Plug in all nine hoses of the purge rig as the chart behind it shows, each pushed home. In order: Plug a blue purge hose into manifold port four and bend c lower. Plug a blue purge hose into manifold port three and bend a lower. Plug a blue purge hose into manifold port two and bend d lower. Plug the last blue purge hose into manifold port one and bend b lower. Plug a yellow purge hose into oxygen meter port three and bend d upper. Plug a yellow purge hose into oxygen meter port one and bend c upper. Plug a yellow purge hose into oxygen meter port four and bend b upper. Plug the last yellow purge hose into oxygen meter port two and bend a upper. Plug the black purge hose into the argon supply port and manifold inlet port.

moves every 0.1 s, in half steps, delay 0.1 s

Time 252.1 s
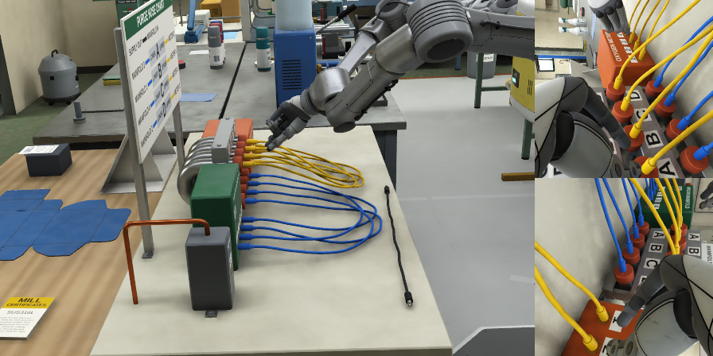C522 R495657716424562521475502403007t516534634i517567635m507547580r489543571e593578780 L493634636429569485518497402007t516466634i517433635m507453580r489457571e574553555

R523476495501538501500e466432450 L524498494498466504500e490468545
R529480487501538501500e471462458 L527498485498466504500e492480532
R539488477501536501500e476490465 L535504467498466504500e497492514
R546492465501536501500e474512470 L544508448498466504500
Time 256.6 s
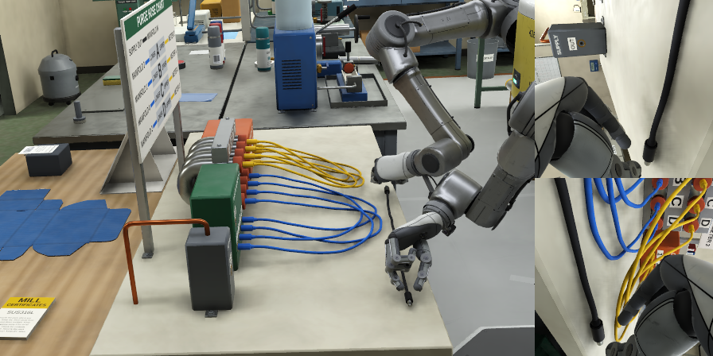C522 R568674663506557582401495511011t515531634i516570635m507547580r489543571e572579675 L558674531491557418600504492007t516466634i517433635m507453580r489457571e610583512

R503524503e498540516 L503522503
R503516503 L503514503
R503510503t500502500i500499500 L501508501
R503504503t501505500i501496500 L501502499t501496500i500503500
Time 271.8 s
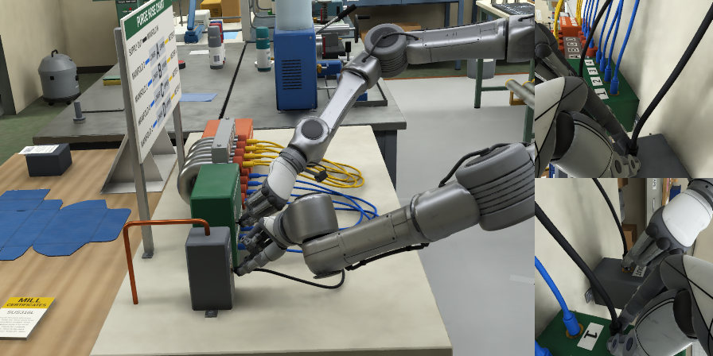C522 R478654573422563503499504400001t516538634i518561636m507549568r489547560e567584657 L477663537426567501495495400000t517461634i518437635m507451567r489453560e577595465

Lt503472488
Lt503472488
Lt503472488
Lt503472488
Rt506526490i505475488 Lt503477491i504522491
R497498503t502510497i501490496 L497498500t501491497i501509497
R500498503t500499500i501500500 L500500500t500501500i499500500
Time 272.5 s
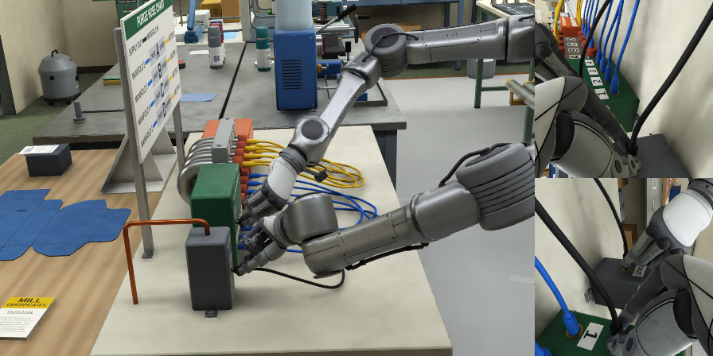C522 R478654573422563503499504400001t516537634i517561636m507549568r489547560e567584657 L477663537425567501495495400000t517460633i523437635m507451567r489453560e577595465

R503498503i500501500 L504500502i495499499
R504498502 L504498502t500501500
R507498502t500499500i500500499 L507498502t500501500i499500500
R510496502t500498500i500502500 L510498502t500502500i499498500
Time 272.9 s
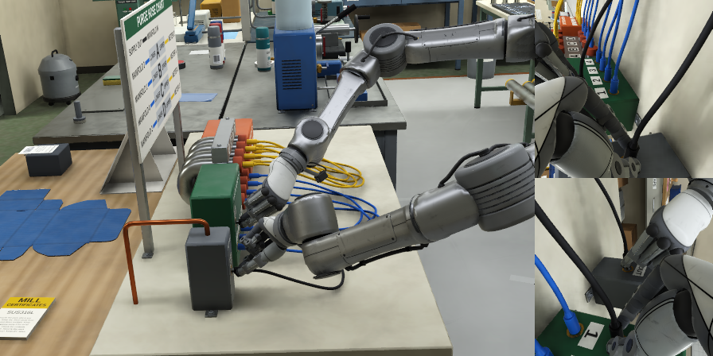C522 R478655574422562503499504400004t516535635i517563636m507549568r489547560e567584658 L477663537425567501495495400003t516463634i519435635m507451567r489453560e577595465

R518498499t499495499i499506499m500500502r500499503 L518498502t499503500i498497500
R530500499t499496500i499507500m500501504r500499505 L530498502500498500500i499498500
R531500501500502500500t500498500i499504500m500499505r500499506 L532498502500496500500t500502500m500500502r500501502
R527498499t501502500i500499500m500498511r500497508 L528498504t500499500m500502513r500503511
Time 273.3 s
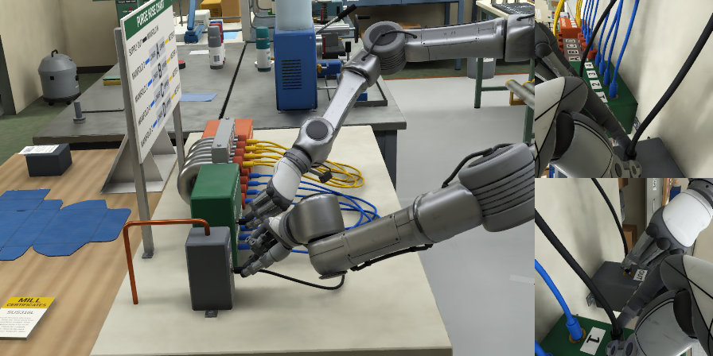C522 R482655573422562503499504400011t515532634i517568635m507549570r489546563e567582659 L481664537425567500496495400008t516466634i517432635m507451567r489453560e578594462

R517500500t501506500i500495500 L517500503500498500500t501496500i500503500
R506500500t501506500 L503500503i500504500
Ri500496500 Li500504500
Rt501504500i501495500 Lt500497500i500504500
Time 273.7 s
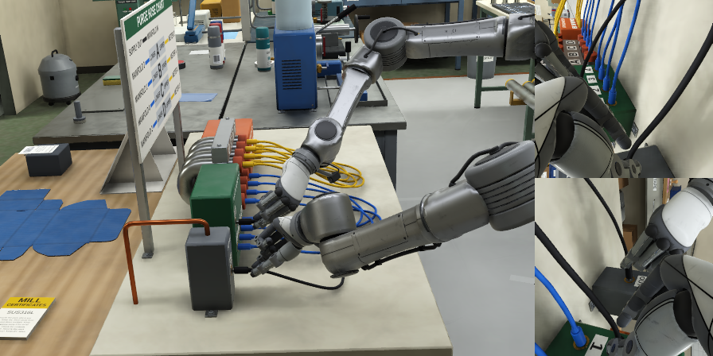C522 R485655573422562504498504400004t516536634i517566635m507547580r489543571e568580660 L484664537425567499497495400003t516463634i517434635m507453580r489456571e579593461

R501496501t501504500i501495500 Li500504500
Rt501504500i501495500 Lt500497500i500504500
R500496500t501505500i500495500 L501498501t501497500i501505500
R499498501t501505500i500495500 L499498501t501496500i501505500
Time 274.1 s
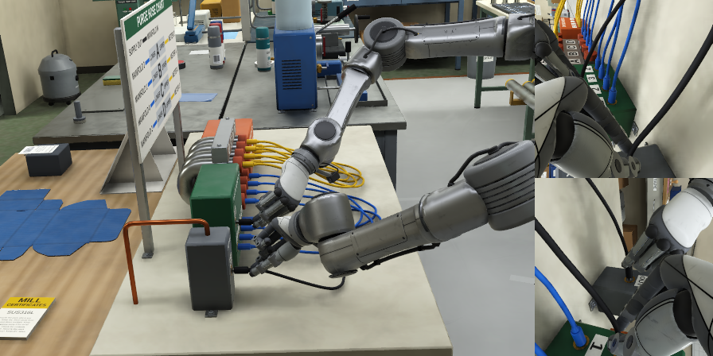C522 R485655573422563504498504400000t517540635i518561636m507547581r489543571e567580660 L484664537425567499497495400000t517461634i517439635m507453580r489456571e579592461

R493498504t500501500i500494500 L493498501t501496500i501505500
R486498505t501508498i501492498 L486498500t501495500
R480498508t502523491i504477490m500500497r500501498 L480498497t501492498i501509497
R477500511t505538482i507465481r500500497 L477500497t503477491i504525489m500500497r500500498
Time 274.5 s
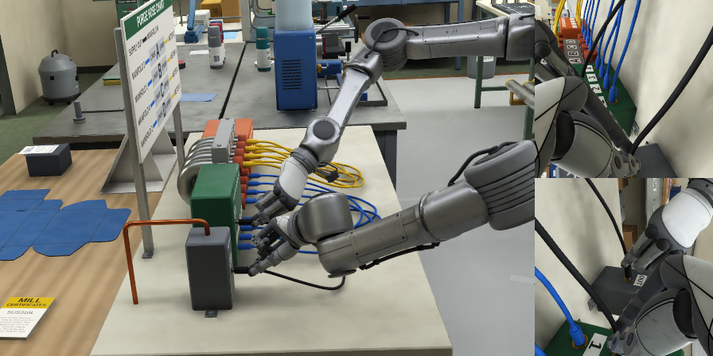C522 R484655573422563504499504400000t517539635i517558636m507547581r489543571e567581659 L483664537425567499497495400000t517460635i518440637m507453580r489456571e579593462

R473500512501502501500t506543478i508460476m500500496 L476498495t505463482i508538480r500500497
R471500510t505541479m500500496r500500497 L470498495t505460479i508542476m500500496r500500497
R469500508t506541479r500500497 L469500496t505460479m500500497r500500497
R467504506t506540479m500500497r500500497 L468502498t505460479m500500497r500500497
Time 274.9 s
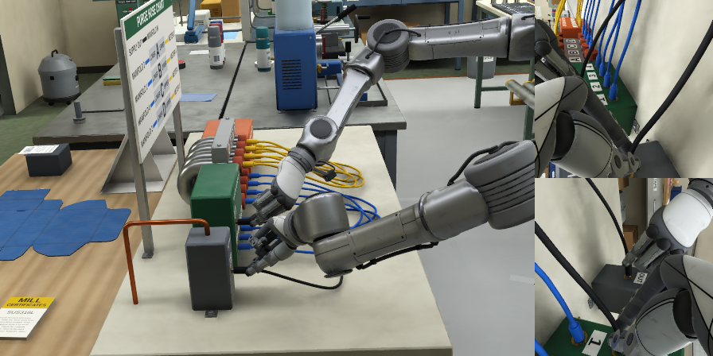C522 R483654574422563504499504400000t517542635i518559636m507547576r489543568e567582658 L482663537426567500496496400000t517459635i518441636m507453577r489456568e578594464

R470504503t506540479m500500497r500501497 L470500501t505461479m500500497r500500497
R474502502t506540479m500500497r500501497 L476500501t505461480m500500497r500499497
R473502501t506540479m500500497r500501497 L476502504t505461479m500500497r500499497
R475502499t506540479m500500497r500501497 L474502505t505461479m500500497r500499497
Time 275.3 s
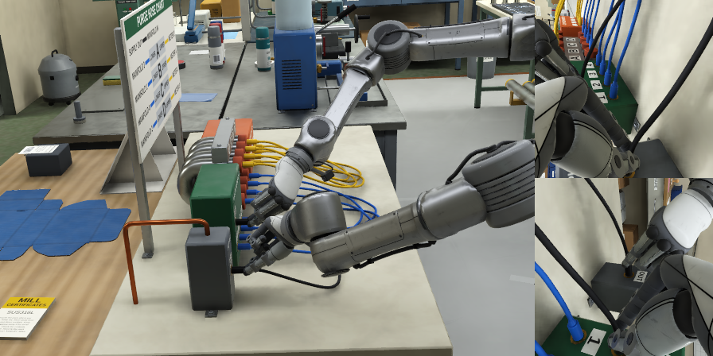C522 R482654573423563504499505400000t517542635i518559636m507547572r489544564e567583657 L481663537426567499497495400000t517458634i518441637m507453573r489456565e577594465

R473502501t506540479 L476502504t505461479m500500497r500499497
R473502503t506541479m500501498r500501499 L475502499t505461479m500499497
R473502506t506541479r500502499 Lt505461480r500499498
Rt506540479m500501499 Lt505461480m500499498r500499499
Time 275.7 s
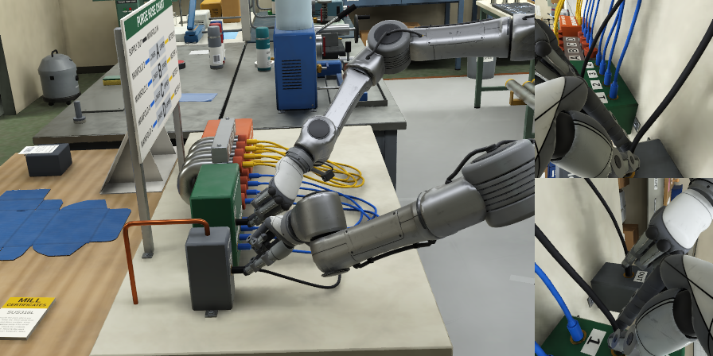C522 R482654573423563504498505400000t517542635i518559636m507547569r489545561e567583657 L481663537426567499497495400000t517458634i518441637m507453569r489454561e577594465

Rt506540479m500501499 Lt505461480m500499499
Rt506540479 Lt505461479
R474502505t506540479 Lt505461479
R479502504t506540479 L480502499t505461479
R487502504t506540479 L486502500t505461480
R491502503t506540479 L492502500t505461480
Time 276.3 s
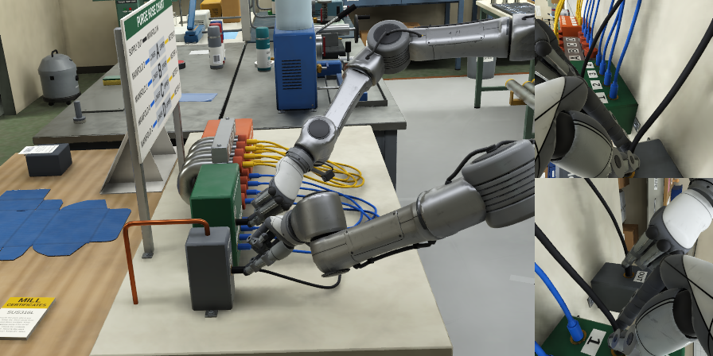C522 R482654573422563504498505400000t517542635i518559636m507549568r489547560e567583657 L481663537426567499497495400000t517458634i518441637m507451568r489453560e577594465

R497502503t505540479 L496502501t505462480
Rt504531485i506468483m500499502r500499502 L499502501t504470486i506533483m500501502r500501502
R499502501t501512495i501489494m500499506r500497507 L499500501t501489495i502512494m500501506r500502506
R500500503t499495499i499506498m500499511r500499507 L501500501t499505499i499495498m500501511r500501508
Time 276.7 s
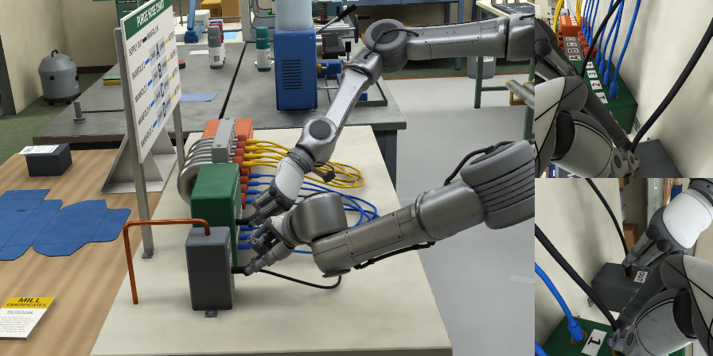C522 R482655573422563504498505400000t517541635i518558636m507548569r489546561e567582658 L481664537426567499497495400000t517458634i518441637m507452569r489454561e577593463

R501500501t499493500i499509499r501497508 Lt499507500i499492499m500501510r500500507
R506496500t499492500i499508499m500500506r500499505 L507496502t499508500i498492499r500501506
R511490500t499494501i499506501r500499504 L513490502t499506501
R517478500t500498500i500501500 L516478502t500502500i500498500
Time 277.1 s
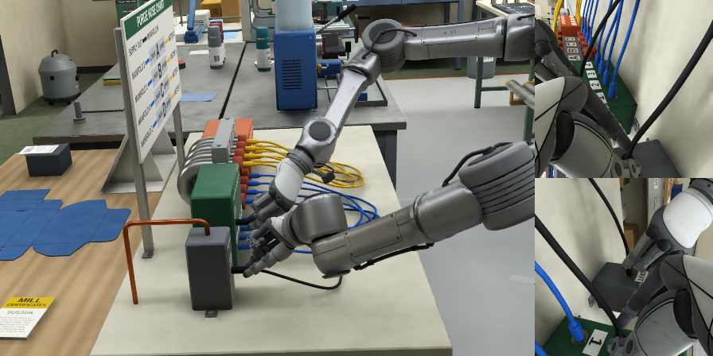C522 R483655573422563505498505400008t516534634i517568635m507547580r489544571e567580659 L482663537425567499497495400007t516467634i517433635m507453580r489456571e578592462

R518468502t500501500i500499501e499470501 L518470502i500500501
R518466502e500466500 L518466502t500498500e496488498
R517468500e501468499 L514466500i500501500e503474494
R510478502e500480497 L509480497
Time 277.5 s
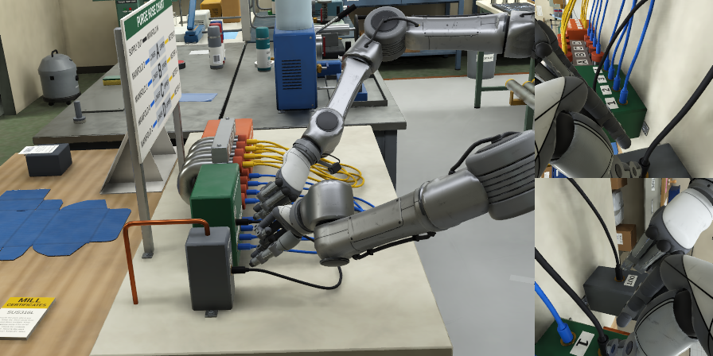C522 R486648573422562504498505400006t516534634i517567636m507547580r489544572e568572660 L485657537425566499498495400007t516466634i517433636m507453580r489456571e579586460

L504490502
hold
L501498501
hold
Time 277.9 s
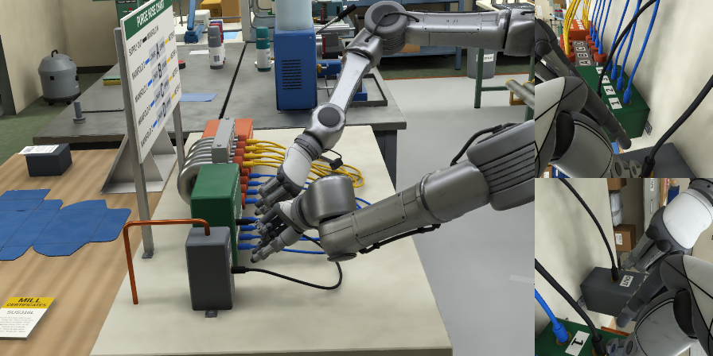C522 R487647573422562505498505400006t516534634i517567636m507547580r489544572e568570659 L485656537425567499497495400006t516465634i517433635m507453580r489456571e579585460

hold
R511486500t499497500i499503500 L511486500t499504500i499496500
R521472502t499494500i499506500 L521472502t499507500i499493500
R534462501t499491500i500509500 L534460501t498510500i499490500
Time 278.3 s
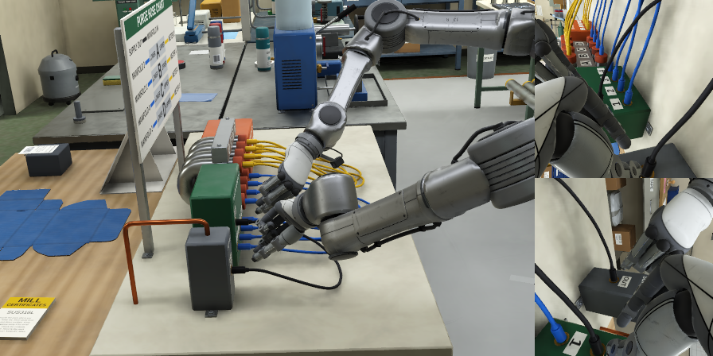C522 R488644573422562505498505400010t515532634i516569636m507547580r489544572e568567660 L487653537425567499497495400011t515469634i516430635m507453580r489456571e580581458

R545454501t498489500i500511500 L545454501t498511500i500489500
R555448500t498489500i500512500 L555448500t498511500i500488500
R564446500t498489500i500512500 L562446499t498511500i500488500
R566446500t498489500i500511500 L566446500t498511499i500489500
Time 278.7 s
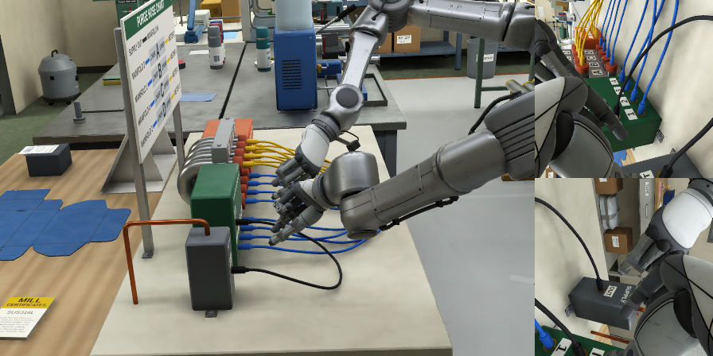C522 R498635573422562504498504400028t514521634i516581636m507547580r489544572e570557662 L497644537425566499498495400028t513480634i516418635m507453580r489456571e583572455

R568450499t499492500i500508500e520436501 L566448500
R562458499e518444499 L561456500t499504500
R552464500e517456500 L552464500
R540474501e511470500 L540474501
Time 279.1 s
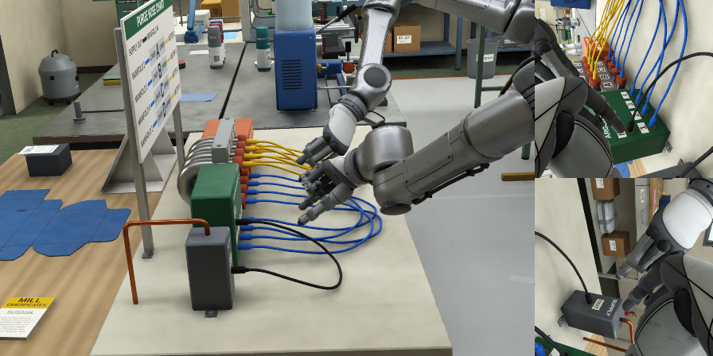C522 R512625573422562504498504400042t512511634i516591636m507547580r489544572e575543663 L510634537425566499498496400042t512489634i516409635m507453580r489456571e589558450

R528482501e507480499 L528482501
R516490502e503492497 L514490500
hold
hold
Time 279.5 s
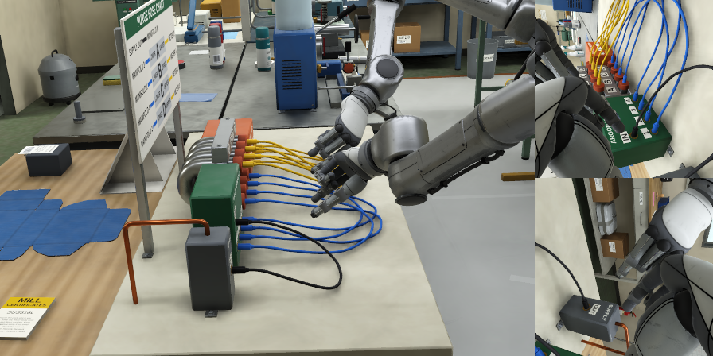C522 R517622572422562505498505400042t512511634i516591636m507547580r489544572e577537663 L515631536425567499497495400042t512489634i516409635m507453580r489456571e592553449

hold
hold
hold
L504498504
hold
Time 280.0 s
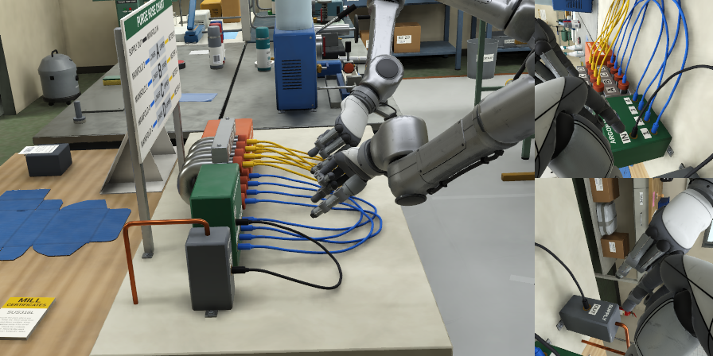C522 R517622572422562505498505400042t512511634i516591636m507547580r489544572e577537663 L515631536425567499497495400042t512489634i516409635m507453580r489456571e592552449

hold
hold
hold
hold
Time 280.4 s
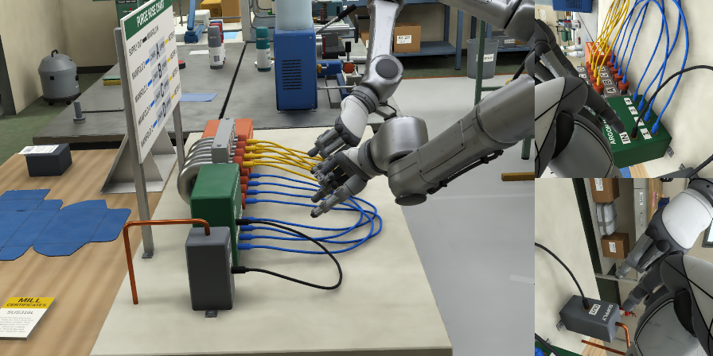C522 R517622572422562505498505400042t512511634i516591636m507547580r489544572e577537663 L515631537425567499497495400042t512489634i516409635m507453580r489456571e592552449

hold
hold
hold
hold
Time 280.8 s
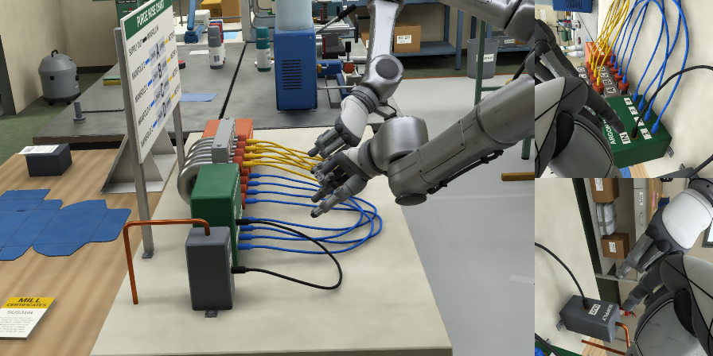C522 R517622572422562505498505400042t512511634i516591636m507547580r489544572e577537663 L515631537425567499497495400042t512489634i516409635m507453580r489456571e592552449

done
